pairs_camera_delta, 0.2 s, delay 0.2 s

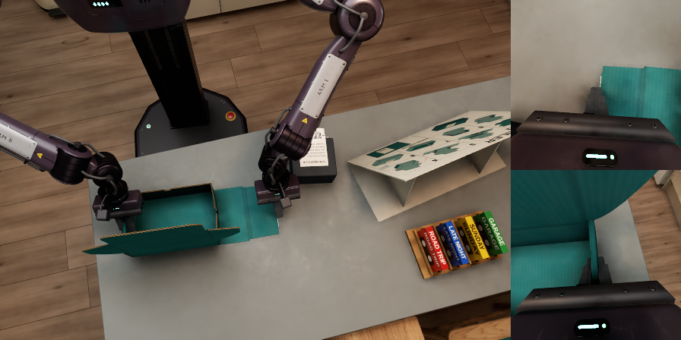R -333 163 1038, 8 79 61, -99 13 -5, 9. L 66 117 1080, 10 69 72, -99 16 -2, 0. Base. Camera 1075, 0 -32 -95

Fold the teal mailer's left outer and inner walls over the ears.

R: position x=+0 y=+3 z=+8 rotation rx=+0.6 ry=+0.0 rz=+0.0 grip=-3 | L: position x=-9 y=-2 z=-14 rotation rx=+0.1 ry=-1.6 rz=+1.1 | base forward=+0 left=+0 turn_left=+0.0
